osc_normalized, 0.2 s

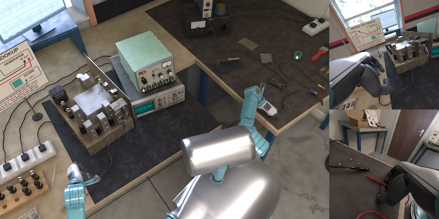R 160 -738 -4, -7 -42 -90, -99 16 0, 6, tips 18 31 106, 18 62 108, 6 43 74. L 516 265 270, 16 -43 -89, -98 0 -17, 11, tips 17 -28 106, 18 -65 107, 6 -43 74. Base. Camera -126 371 1389, 45 -41 -80, -72 -69 -5

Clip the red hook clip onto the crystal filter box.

[0.000, 0.000, 0.000, 0.000, 0.000, 0.000, 0.97, 0.002, 0.008, 0.001, 0.005, -0.016, 0.000, 0.000, 0.000, 0.000, 0.000, 0.000, 0.000, 0.000, 0.000, 0.000, 0.77, 0.000, 0.000, 0.000, 0.000, 0.000, 0.000, 0.000, 0.000, 0.000, 0.000, 0.000, 0.000]
